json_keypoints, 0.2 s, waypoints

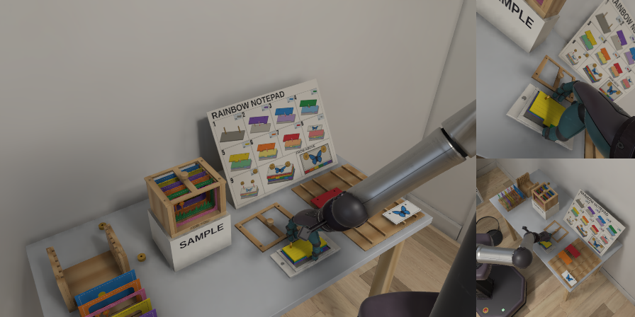R 463 237 33, 2 -2 -100, 77 64 0, 68, tips 15 4 124, 24 87 125, 6 87 125, -10 41 63, -22 40 58. Base. Camera -268 314 811, 81 10 -57, 12 -99 -1
{"arm": {"points": [460.6, 240.0, 153.0, 429.1, 209.4, 33.0, 496.7, 265.2, 33.0], "thumb": [14.6, 4.5, 124.4], "index": [24.5, 87.3, 125.3], "middle": [5.9, 87.0, 125.3], "ring": [-9.6, 41.2, 62.8], "little": [-21.6, 39.6, 57.7]}, "base": [0.0, 0.0, 0.000]}

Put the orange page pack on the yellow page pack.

{"arm": {"points": [460.4, 240.7, 158.2, 429.0, 210.1, 38.2, 496.6, 265.8, 38.3], "thumb": [14.6, 5.3, 124.4], "index": [23.5, 88.2, 125.3], "middle": [5.8, 87.6, 125.3], "ring": [-9.6, 41.1, 64.6], "little": [-20.6, 38.9, 59.1]}}
